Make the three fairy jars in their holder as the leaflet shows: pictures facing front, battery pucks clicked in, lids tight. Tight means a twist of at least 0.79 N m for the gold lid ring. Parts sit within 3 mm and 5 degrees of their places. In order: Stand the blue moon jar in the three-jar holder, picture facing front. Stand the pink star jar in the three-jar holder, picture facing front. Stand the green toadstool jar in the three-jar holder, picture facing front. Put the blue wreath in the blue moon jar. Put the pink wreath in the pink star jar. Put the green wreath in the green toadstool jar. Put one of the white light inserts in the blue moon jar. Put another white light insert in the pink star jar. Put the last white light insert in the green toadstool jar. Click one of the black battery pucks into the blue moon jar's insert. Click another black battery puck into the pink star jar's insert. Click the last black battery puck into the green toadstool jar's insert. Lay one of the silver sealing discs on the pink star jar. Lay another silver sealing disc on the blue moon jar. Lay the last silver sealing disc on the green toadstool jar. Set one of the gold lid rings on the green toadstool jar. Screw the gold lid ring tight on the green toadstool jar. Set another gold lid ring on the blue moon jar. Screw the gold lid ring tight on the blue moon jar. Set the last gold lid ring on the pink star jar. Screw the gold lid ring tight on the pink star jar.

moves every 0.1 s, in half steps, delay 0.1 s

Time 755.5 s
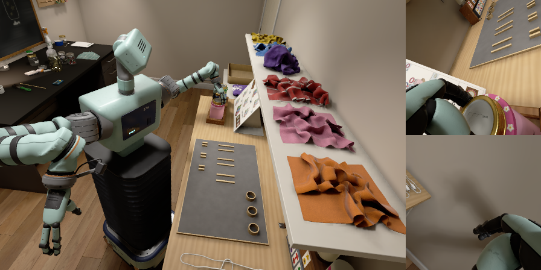C537 R430633325500600500490500400081t513490603i518589604m503590605e359603357 L540677576500600500436500577065t517499605i516421606m502422605e466667580

L500502500500516500500
L498502499500516500500
L498502499500514500500
L498502499500512500500t488453488i502533497m504517498
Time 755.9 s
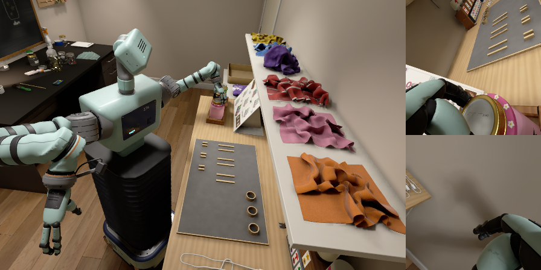C537 R430633325500600500490500400081t513490603i518589604m503590605e359603357 L540677576500600500441500580064t516499605i516421606m502422605e467666581

hold
Lt487453488
hold
Lt491461493i501525499m502513499
L498500499502502501500t495488500i500508501m502504500
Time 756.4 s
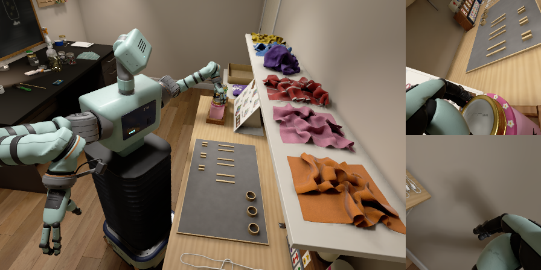C537 R430633325500600500490500400081t513490603i518589604m503590605e359603357 L540677576501600500442500581064t515499605i518421606m502422605e467666581

L498498499502496501500t501501500i498500500m501500500
L500498500499492502500t501501500i498499500m501499500
L500496500499490502500t502501500i498498500m500498500
L498494499500492500500t502501500i499498500m500498500e501508496
